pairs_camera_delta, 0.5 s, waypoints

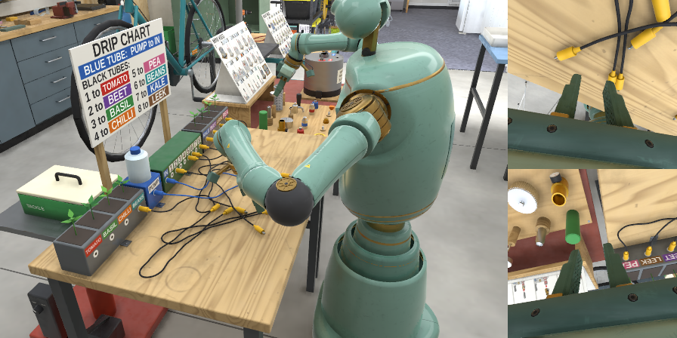R 96 -309 1636, -39 74 55, -30 47 -83, 30. L 15 94 1113, 32 81 49, -6 -50 86, 31. Base. Camera 692, -2 -87 -49

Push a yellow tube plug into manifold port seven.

R: position x=+0 y=+0 z=+1 rotation rx=+0.0 ry=+0.2 rz=-0.3 | L: position x=-4 y=+3 z=-5 rotation rx=-0.1 ry=+1.9 rz=+1.4 | base forward=+0 left=+0 turn_left=+0.0
